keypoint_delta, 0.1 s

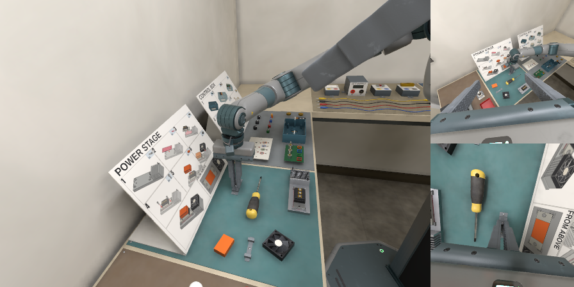R 21 530 597, 0 100 0, -95 0 31, 8. L 145 54 259, -44 67 60, 74 -11 66, 128. Camera 556, -5 51 86, 99 10 0

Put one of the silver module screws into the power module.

R501496501491500501506500497 L500500500500500500500500500
